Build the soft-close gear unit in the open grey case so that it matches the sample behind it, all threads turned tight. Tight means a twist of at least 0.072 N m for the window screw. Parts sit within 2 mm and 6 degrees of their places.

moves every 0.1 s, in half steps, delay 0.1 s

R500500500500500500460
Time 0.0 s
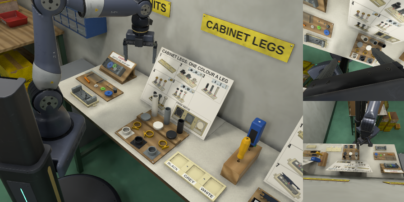C538 R493642499500600500599500488110e422566459

R495502504500504500460
R489508508500510500460
R482514516500516500460
R474520522500524500460
R467524530500530500460
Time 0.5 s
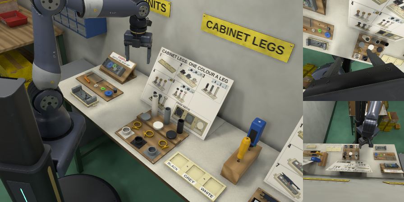C538 R491644502500600500598500479077e421566460

R462528533500536500460
R461530534500538500460
R459530535500536500466
R459530535500536500500
R460530537502538499500
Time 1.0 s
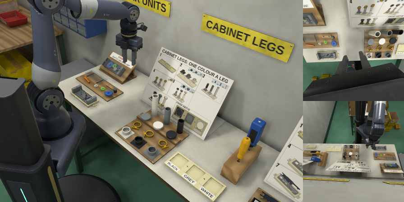C538 R480652512500600500585500447032e419565461

R459530535502538499500
R461530534500538500500
R461532534501538502500
R459532535501538502500
R459530535500538500500
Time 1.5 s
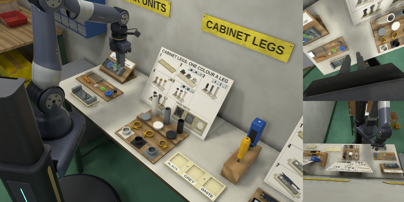C538 R469661521500600500560500420020e418566465

R459530535500538500500
R461530534500538500500
R462530536502538499500
R460530537502538499500
R459530535501538502500
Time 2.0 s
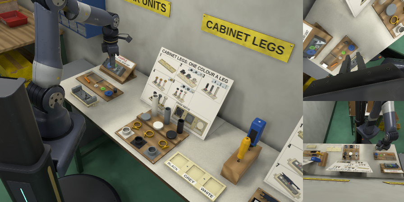C538 R458670532501600499528499404020e419567471

R459530535501538502500
R461530534500536500500
R461528534502536499500
R459528535503538500500
R459528535501538502500
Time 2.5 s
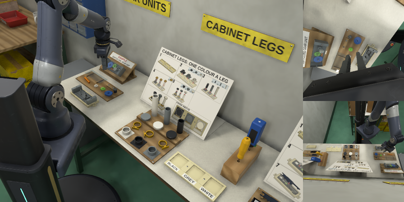C538 R447678542501600500492500400020e419570479

R459528535500538500500
R459526535500538500500
R459526535502538499500
R459526538502538499500
R459524538501538502500
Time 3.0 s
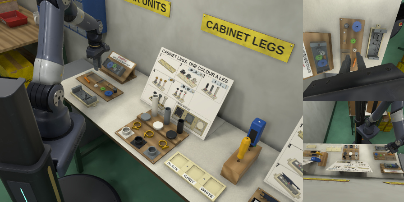C538 R435686552501600499457500410020e417573489

R458524537501538502500
R458524537500538500500
R459522535502536499500
R462524533503536500500
R469528526501530502500
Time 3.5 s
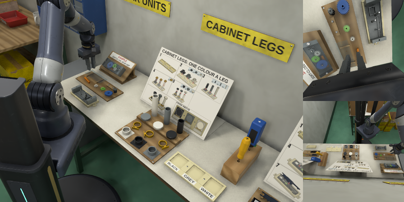C538 R424693562501600500428500430020e413578499

R482530516500520500500
R490526507500510500500
R498518501
R502510499
hold
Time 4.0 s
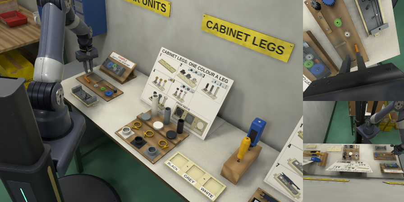C538 R420700566500600499420500440020e412583506

R499500498
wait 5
R502498496
hold
hold
hold
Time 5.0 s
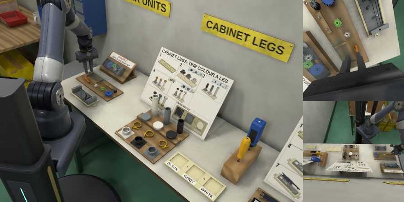C538 R420700565500600499420500440020e412583506

R496512495500502500500
R494526492
R492542489
R492550489503502500500
R494544492
R498530494500500500500
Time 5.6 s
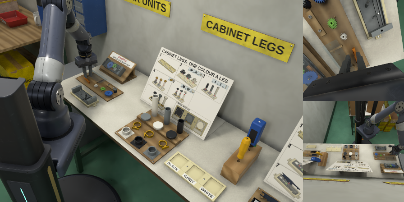C538 R418709564500600500419500442020e412586509

R499520498
R500514500
hold
R502502499
hold
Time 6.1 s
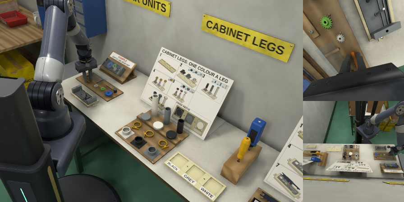C538 R418714563500600500419500442020e412589513

hold
hold
R500498497500500500480
hold
hold
hold
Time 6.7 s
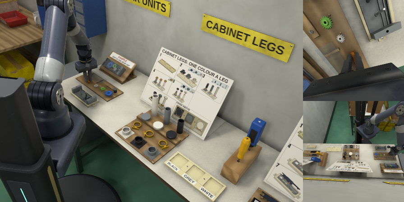C538 R418715563500600500419500442010e412589513

hold
hold
R500492500
R500478500
R499460496
R501444492500498500500
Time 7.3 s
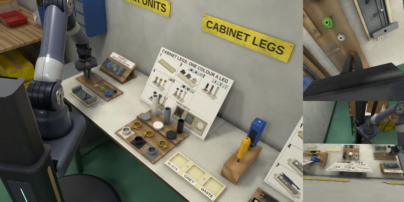C538 R418711563500600500419500442009e412588512

R499446468500494500500
R495466429500490500500
R492484399500488500500
R490494390500486500500
R490498393498486501500
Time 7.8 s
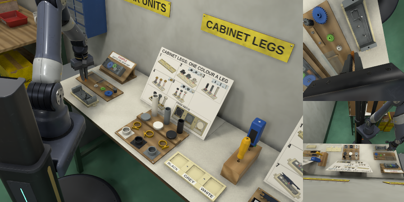C538 R417702547500600501424501435009e411578498

R491502397498488501500
R494514422500492500500
R497538460500494500500
R499546486
R501536494
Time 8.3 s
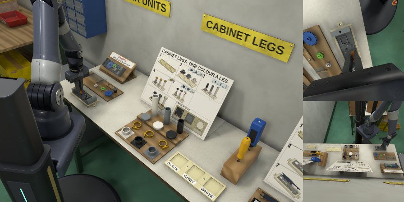C538 R415708527500600500430500429009e410573490

R500520497
R500510500
hold
hold
R502500499
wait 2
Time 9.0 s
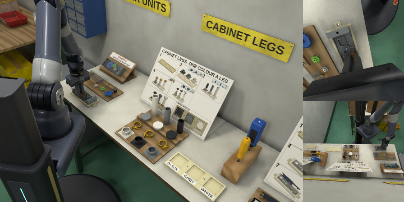C538 R415712527500600500430500429009e411576495

hold
R501500502
R502502503
R502504503
R503506500
R502506499
R500506497
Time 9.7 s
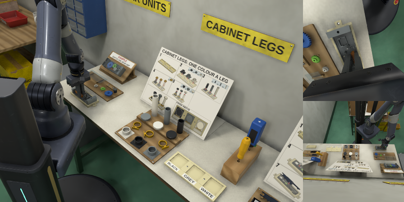C538 R415713528500600500430500429009e411577496

R499506498
R499506498
R500500500
hold
hold
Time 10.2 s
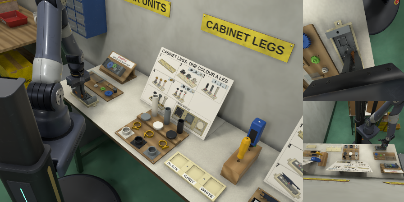C538 R415714528500600500430500429009e411577497

R500500497
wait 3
R500498497
R500496497498498501500
R500500497
R500506500
R500506500
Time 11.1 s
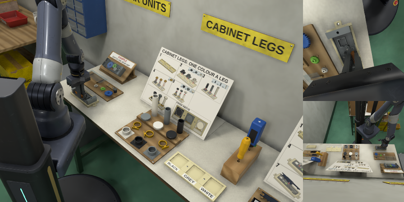C538 R415714527500600499430499428009e411577497

R500500500
hold
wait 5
R502498499500502497500
R500496500502502493500
R500498500
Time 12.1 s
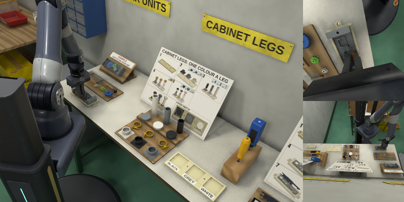C538 R415714528501600500430501429009e411577497

R500504500500500497500
R502508499
R500506500
hold
R502502499
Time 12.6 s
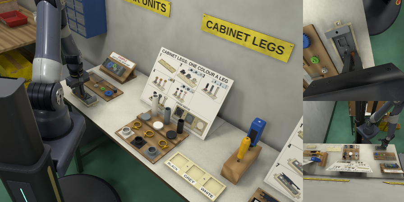C538 R415714528503600501430503429009e410577498

hold
hold
R502502499499500498523
R502500499
R502498499500500500500
